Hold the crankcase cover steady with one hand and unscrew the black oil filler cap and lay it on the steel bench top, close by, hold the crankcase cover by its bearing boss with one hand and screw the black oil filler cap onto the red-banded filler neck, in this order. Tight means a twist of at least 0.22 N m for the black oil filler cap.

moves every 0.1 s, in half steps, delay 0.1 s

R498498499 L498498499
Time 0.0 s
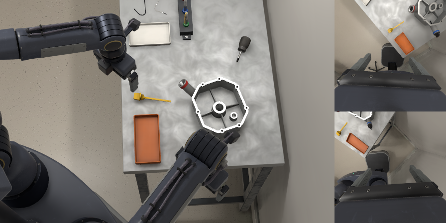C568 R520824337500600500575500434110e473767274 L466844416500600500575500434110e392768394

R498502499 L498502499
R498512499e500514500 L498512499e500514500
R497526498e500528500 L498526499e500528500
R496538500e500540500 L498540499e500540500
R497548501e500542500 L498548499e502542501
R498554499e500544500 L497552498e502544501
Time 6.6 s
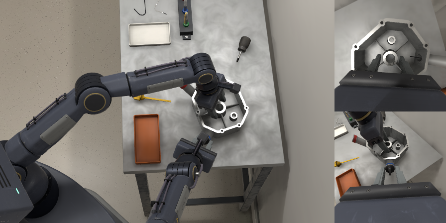C568 R527892386530570564591500457026e488806287 L540908418528595487457500410053e448850405

R498496499 L498502499
hold
R497498501500500500473 L497498501498498499473
hold
hold
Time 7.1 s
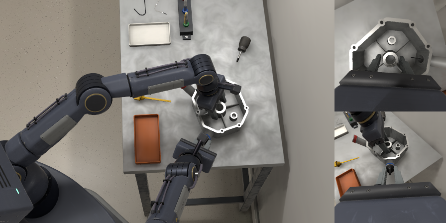C568 R527892386530570565591500457013e488806286 L540909418528595487458500409053e448851405

hold
hold
hold
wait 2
R498498499486468470500
R498498499472436443500
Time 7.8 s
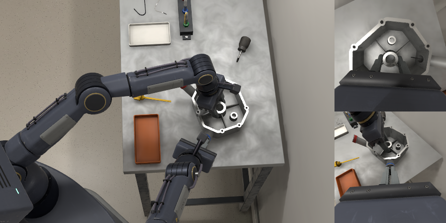C568 R527892386530570565591500458005e488806286 L540909418528595487458500409041e448851405

R498498499465418427500
R498498499464418424500
R498498499464420424500
R498498499464420424500
R498498499465422427500
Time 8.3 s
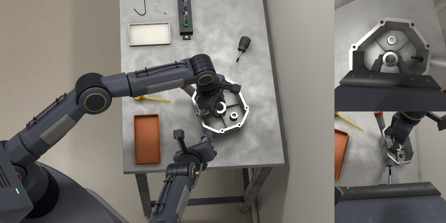C568 R527892386530570565580444524005e490807285 L540909418528595487458500409041e448851405

R498498499465422427500
R498498499465422427500 L498498499500500500500
R498498499465422427500
R498498499466420425500
R498498499467422428500
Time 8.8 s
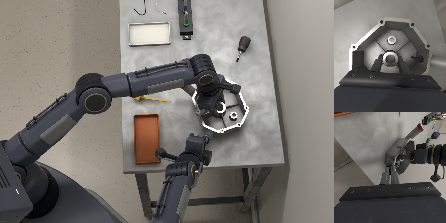C568 R526892386530571564498433574005e492808284 L540909418528595487458500409041e448851405

R498496499466420425500
R498496499466420425500
R498496499466418425500
R500496500469426432529
R500496500480450452500
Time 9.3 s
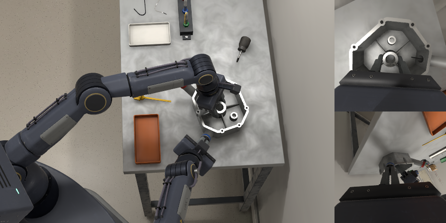C568 R526892386530571564419483557005e494809283 L540909418528595487458500409041e448851405

hold
hold
L497498498
hold
R497498498
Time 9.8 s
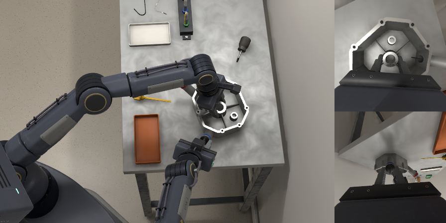C568 R527892386530571564408505538033e494810282 L540909418528595487458500409041e448851405

hold
R498498499502504504500
R498498499513530529500
R498498499526560556500
R497498501533576569500
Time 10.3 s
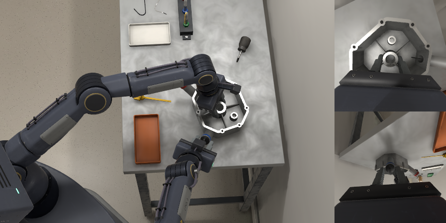C568 R527892386530571564411496545034e494810282 L540909418528595487458500409041e448850405

R498498499534580570500e498498503
R498498499535580573500
R498498499535580573500
R497498501535580573500
R497498501533580572500
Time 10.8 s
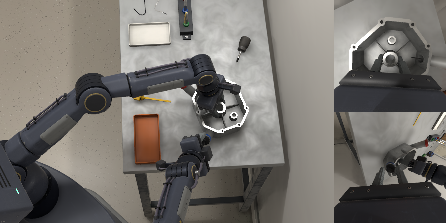C568 R527892385530570565479439576034e492809283 L540909418528595487458500409041e448850405

R497498498534582575500
R498498499535580573500
R498498499535580573500
R497498501535580573500
R497498501535580573500
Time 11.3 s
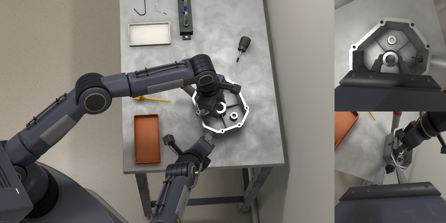C568 R527892385530570564567437538034e490807285 L540909418528595487458500409041e448850405

R497498501535580573500
R498498499533580572500
R498498499533578572500
R497500498535580573500
R498500499535580573500
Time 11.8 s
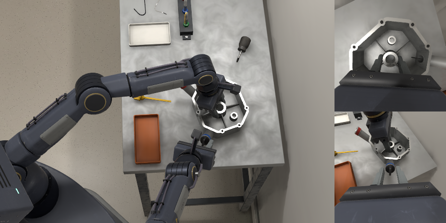C568 R527892386530570564593493464034e488806286 L540909418528595487458500409041e448850405

R497498501535578573500
R497498501535580573500
R497498501535580573500
R496498500533580572500
R498500499535580573500
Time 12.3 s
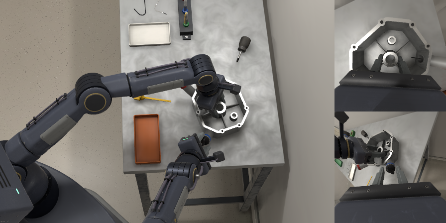C568 R526892386530570565533556424034e486806287 L540909418528595487458500409041e448850405

R498498499535580573500
R498500499535580573500
R497498501535580573500
R496498500535580573500
R498498499533580572500
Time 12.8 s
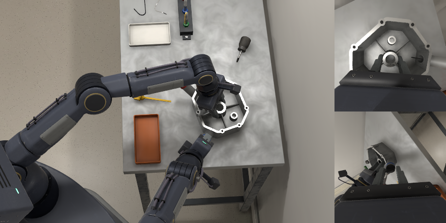C568 R527892386530570564441567455034e484805289 L540909418528595487458500409041e448850405

R498498499533580572500
R497500501533574569467
R497498501524550545500
R498498499512526522500
hold
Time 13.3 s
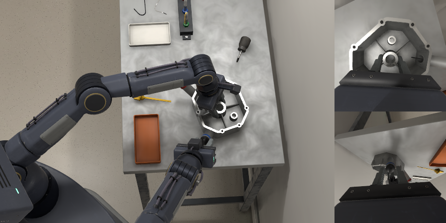C568 R527892386530570565405522520034e482804291 L540909418528595487458500409041e448850405

hold
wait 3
R497498501500500500500
hold
hold
R496498500486468470500e498500503
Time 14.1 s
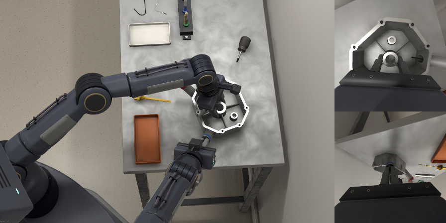C568 R527892385530570565405520523004e482804291 L540909418528595487458500409041e448850405

R496498500472436443500
R496498500466422430500
R498498499467422428500
R498498499465420427500
R498498499465420427500
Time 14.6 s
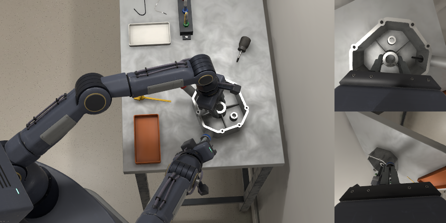C568 R526892386530570565425559470004e483804290 L540909418528595487458500409041e448850405

R498498499464420424500
R498496499464420424500
R498496499465422427500
R500496500465420427500
R498496499466420425500
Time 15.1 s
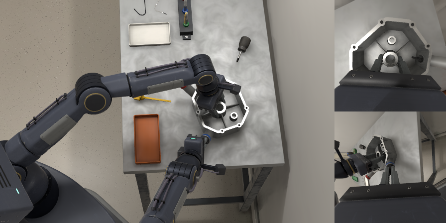C568 R526892385530570564510565425004e485805288 L540909418528595487458500409041e448851405

R498496499466418425500
R498496499464418424500
R500496500466420425500
R497496501466420425500
R498496499466420425500
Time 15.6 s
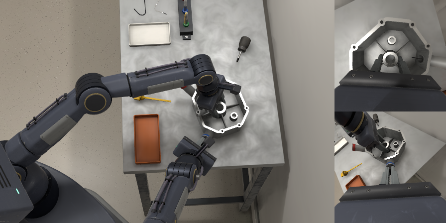C568 R526892385529571564586510450004e487806287 L540909418528595487458500409041e448851405

R498496499466418425500
R498496499468420426500
R498496499468420426500
R497496501466418425500
R497496501466418425500
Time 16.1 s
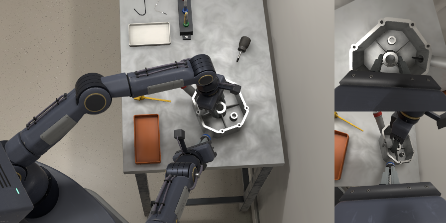C568 R526892385530571564581446522004e488807286 L540909418528595487458500409041e448850405

R497496501468418426500
R497496501468420426500
R497496501466418425500
R497496501466418425500
R498496499466418425500
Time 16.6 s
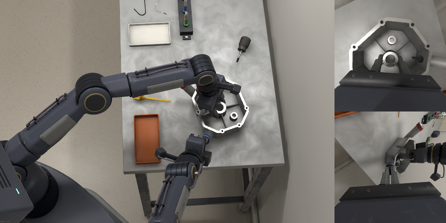C568 R526892385530571564500433574004e490807284 L540909418528595487458500409041e448851405

R498498499468418426500
R497496498467420428500
R497496498465420427500
R497498501467424431529e516508493
R497498501481450455500
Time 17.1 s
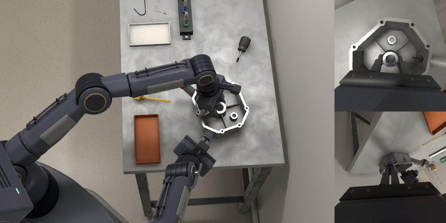C568 R526891385530571564419483556005e491808283 L540909418528595487458500409041e448850405

hold
hold
R497498498500500500500
hold
R498498499502506504500
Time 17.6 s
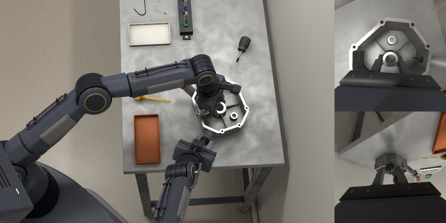C568 R526891385530570565407505537034e493809282 L540909418528595487458500409041e448851405

R497500501513532529500
R497498501526560556500
R498498499533576569500
R498498499533580572500
R498498499535582573500
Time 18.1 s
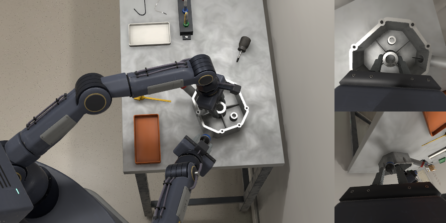C568 R526891385530570564429471564034e491808283 L540909418528595487458500409041e448851405

R498498499535580573500
R498498499535580573500
R498498499535580573500
R497498501533580572500
R497498501533578572500
